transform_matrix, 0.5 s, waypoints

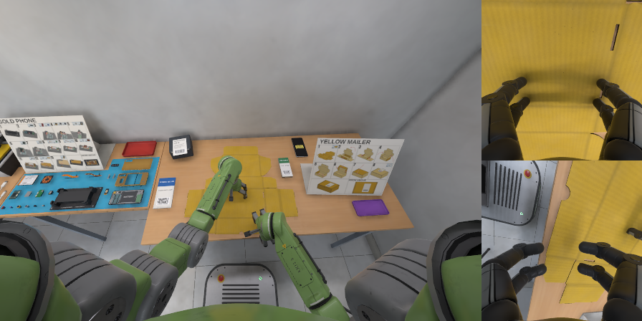R 311 -93 41, 23 5 -97, 91 33 23, 47, tips 18 -32 131, 18 32 131, -18 32 131, -18 -32 131. L 484 42 16, 1 0 -100, 1 100 0, 108, tips 18 62 147, 18 -62 146, -18 -62 146, -18 62 147. Base. Head 0 55. Camera 98 -1 858, 58 0 -82, 0 -100 0
right matrix: -0.337 0.914 0.226 0.311 0.941 0.334 0.054 -0.093 -0.026 0.231 -0.973 0.041; gripper: 0.047; thumb: 0.018 -0.032 0.131; index: 0.018 0.032 0.131; middle: -0.018 0.032 0.131; ring: -0.018 -0.032 0.131
left matrix: -1.000 0.005 0.007 0.484 0.005 1.000 -0.002 0.042 -0.007 -0.002 -1.000 0.016; gripper: 0.108; thumb: 0.018 0.062 0.147; index: 0.018 -0.062 0.146; middle: -0.018 -0.062 0.146; ring: -0.018 0.062 0.147
base: 0.000 0.000 0.000
head: -0.001 0.960

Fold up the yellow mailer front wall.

right matrix: -0.348 0.920 0.182 0.304 0.938 0.341 0.068 -0.076 0.000 0.194 -0.981 0.000; gripper: 0.048; index: 0.018 0.031 0.131; ring: -0.018 -0.031 0.131
left matrix: -1.000 0.003 -0.002 0.481 0.003 1.000 0.000 0.043 0.002 0.000 -1.000 0.003; thumb: 0.018 0.062 0.146; index: 0.018 -0.062 0.147; middle: -0.018 -0.063 0.146; ring: -0.018 0.055 0.149
